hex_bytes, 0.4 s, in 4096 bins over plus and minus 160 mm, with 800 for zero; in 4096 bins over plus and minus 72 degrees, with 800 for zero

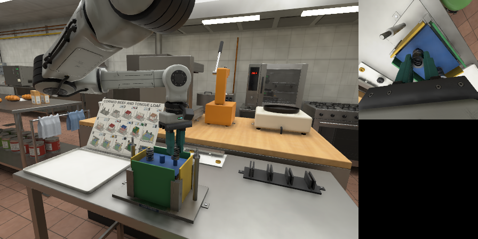R -8 225 558, 0 100 0, -83 0 -56, 25. Base. Camera 400, 1 22 98, 100 -3 0

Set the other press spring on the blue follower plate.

7EB7EF868800800800FEF800800800
